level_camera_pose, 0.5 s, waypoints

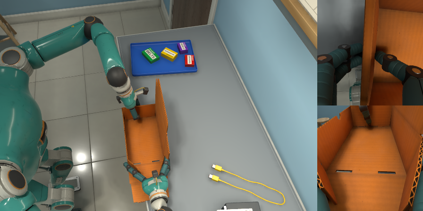R -24 966 403, -23 25 94, 97 -1 24, 126, tips 0 -86 140, 12 70 148, -12 66 145. L -75 962 606, 26 97 -3, 18 -8 -98, 18, tips 0 15 144, 12 -19 146, -12 -20 146. Base. Camera 991, 1 83 56, 100 -1 0
R494741351477525594597499524126t500500500i500500500m500500500 L481741402526597497518492402018t500500500i500500500m500500500 B500500500

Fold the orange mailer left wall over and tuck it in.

R494741351477525594597499524122t500518508i500494502m500478503 L482740400526596491515487402029t500504500i500500499m500498500
